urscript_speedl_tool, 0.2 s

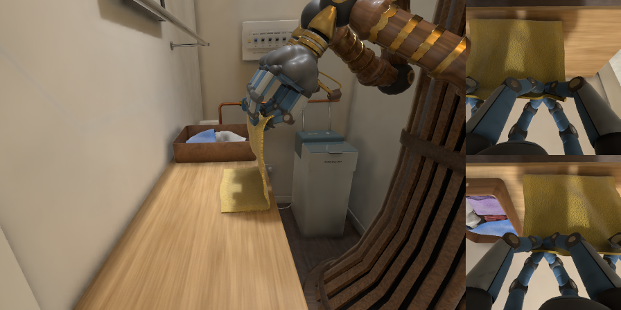R 57 130 682, -57 82 1, -59 -40 -70, 9, tips 0 -17 178, 14 -2 176, -1 12 175, -11 1 174. L 55 129 539, -57 82 1, 57 41 -71, 8, tips 0 16 176, 14 3 175, 0 -12 174, -10 -1 173. Base. Camera 1202, -1 36 93, 100 3 0

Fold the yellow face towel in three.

speedl(in_tool([-0.023, 0.028, 0.078, 0.17, 0.19, 0.02]), a=5) # right
rq_move(255) # right
set_thumb([0.000, 0.000, 0.000]) # right
set_index([0.000, 0.000, 0.000]) # right
set_middle([0.000, 0.000, 0.000]) # right
set_ring([0.000, 0.000, 0.000]) # right
speedl(in_tool([-0.030, -0.022, 0.080, -0.18, 0.17, 0.01]), a=5) # left
rq_move(255) # left
set_thumb([0.000, 0.000, 0.000]) # left
set_index([0.000, 0.000, 0.000]) # left
set_middle([0.000, 0.000, 0.000]) # left
set_ring([0.000, 0.000, 0.000]) # left
set_base([0.000, 0.000, 0.00])
